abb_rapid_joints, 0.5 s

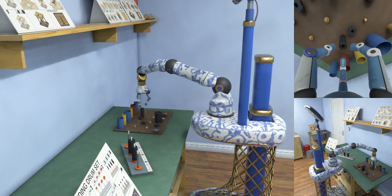R joints 12 68 -35 48 35 70 -59, 637 -277 117, 3 -1 -100, 94 34 2, 42, tips 0 -29 147, 25 14 147, -25 15 147. Torso joints 532. Base. Camera 43 1728 772, 26 -93 -28, -97 -26 -3
MoveAbsJ [12.5,68.1,-35.1,47.7,34.7,70.2,-59.2], vmax, fine, tool0;
g_MoveTo 42.4;
Set_thumb [0.0,-29.0,146.8];
Set_index [25.3,14.4,146.9];
Set_middle [-25.4,14.9,146.8];
Set_torso [532.0];
Set_base [0.0,0.0,0.0];

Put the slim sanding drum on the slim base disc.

MoveAbsJ [12.8,71.3,-33.8,48.1,35.1,66.5,-59.5], vmax, fine, tool0;
g_MoveTo 42.7;
Set_thumb [0.0,-29.1,147.0];
Set_index [25.6,14.5,147.0];
Set_middle [-25.6,15.1,146.9];
